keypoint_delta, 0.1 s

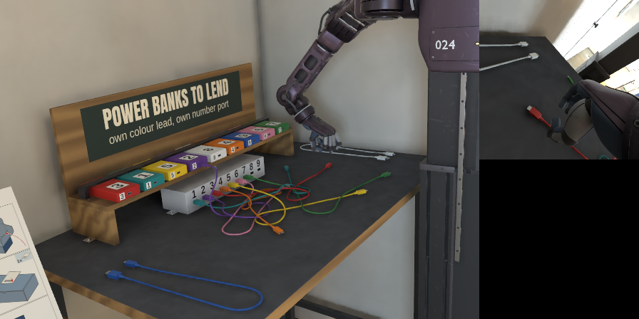R 214 434 1447, 0 100 0, 88 0 -48, 10, tips 14 23 90, 14 56 91, 5 36 62, -8 34 55, -18 33 50. Base. Camera 1322, -2 29 96, 100 9 0

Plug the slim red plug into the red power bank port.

R501505502496500503504499498t500500500i500500500m500500500r500500499l499500500 B500500500
